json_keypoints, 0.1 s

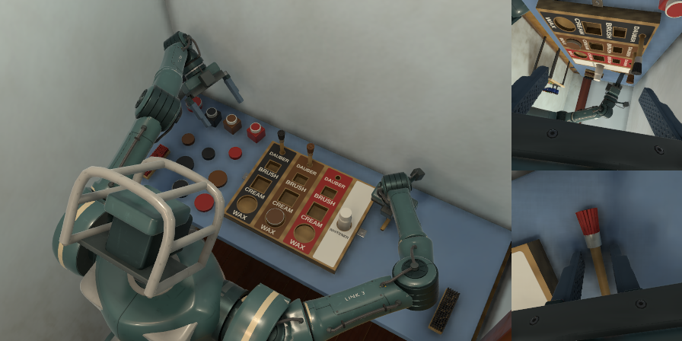R 578 -303 14, 22 -2 -98, -9 -100 0, 32. L 540 206 200, -22 -75 -63, 97 -25 -5, 110. Base. Camera -171 -427 1369, 43 33 -84, 52 -85 -7
{"right": {"points": [551.6, -300.4, 131.0, 580.5, -277.4, 13.9, 575.7, -328.7, 14.0]}, "left": {"points": [566.9, 295.7, 274.7, 602.7, 190.0, 196.2, 477.0, 222.3, 202.8]}, "base": [0.0, 0.0, 0.000]}

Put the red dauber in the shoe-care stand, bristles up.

{"right": {"points": [551.6, -301.4, 132.0, 579.0, -294.1, 14.9, 577.1, -314.0, 15.0]}, "left": {"points": [566.8, 295.7, 274.5, 602.7, 190.0, 196.0, 477.0, 222.4, 202.6]}, "base": [-0.1, -0.3, 0.000]}
